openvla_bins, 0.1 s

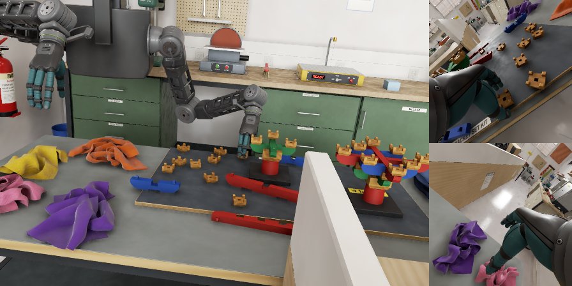R -408 -113 946, -7 94 34, 2 34 -94, 96, tips 15 -12 123, 21 106 124, 4 106 125, -13 107 122. L 113 28 1441, -7 94 34, 21 -32 93, 58, tips 15 -11 124, 23 -84 126, 7 -83 126, -10 -40 66. Base. Camera 549, 7 -94 -34

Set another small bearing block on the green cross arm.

128 128 128 128 128 128 255 128 128 128 128 128 128 128 128 128 128 128 128 128 131 129 128 128 128 103 128 125 128 128 132 128 128 133 128 128 128 128 128 128 128
